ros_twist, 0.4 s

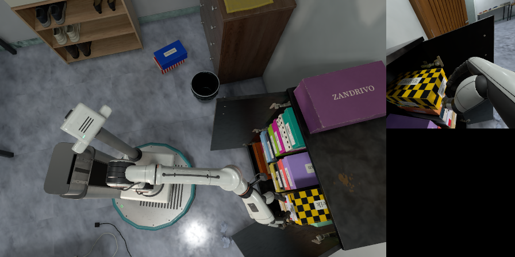R 722 -60 954, 79 16 -60, 20 -98 0, 34, tips 22 38 177, 30 93 178, 6 93 178, -18 94 173, -39 99 155. Base. Camera 391 -54 1987, -7 28 -96, 99 10 -5

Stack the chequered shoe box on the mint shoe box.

twist: {linear: {x: 0.022, y: 0.004, z: -0.039}, angular: {x: 0.00, y: 0.00, z: 0.00}}
gripper: {position: 0.022}
thumb: {thumb_x: 0.000, thumb_y: 0.013, thumb_z: -0.003}
index: {index_x: 0.000, index_y: -0.006, index_z: -0.001}
middle: {middle_x: 0.000, middle_y: -0.002, middle_z: -0.002}
ring: {ring_x: 0.000, ring_y: 0.000, ring_z: 0.000}
little: {little_x: 0.000, little_y: -0.005, little_z: 0.000}
cmd_vel: {linear: {x: 0.000, y: 0.000}, angular: {z: 0.000}}
